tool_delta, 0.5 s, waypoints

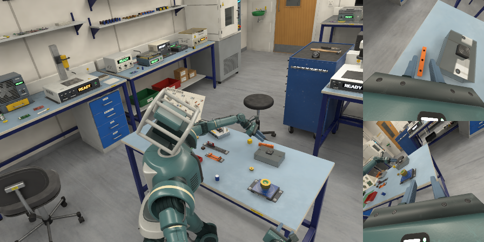R 317 950 684, 54 31 78, 72 32 -62, 36. L 438 1037 1461, 68 64 -34, -45 1 -89, 31. Base. Camera 1883, -6 50 87, 99 12 0

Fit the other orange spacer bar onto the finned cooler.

R500500500500500500500 L482500547498500499500 B500500500
